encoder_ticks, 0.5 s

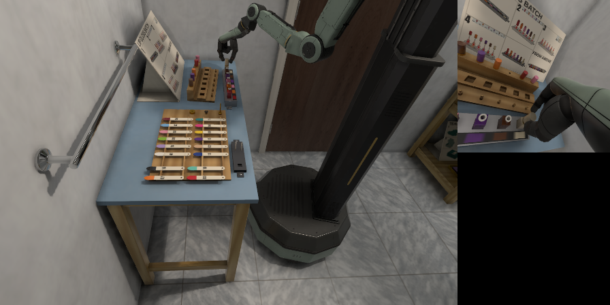R joints 41 9 93 17 -68 -29, 535 -305 862, 0 -1 -100, 97 -25 0, 12, tips 20 35 149, 20 78 150, 8 52 89, -14 49 79. Torso joints 740. Base. Camera 328 937 1415, 9 -71 -69, -98 -18 6
2518,2148,3106,2238,1269,1721,12,20,35,149,20,78,150,8,52,89,-14,49,79,740,0,0,2048

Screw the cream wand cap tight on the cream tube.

2578,2271,2934,2444,1078,1244,11,20,35,149,21,78,150,8,52,89,-14,49,79,740,0,0,2048
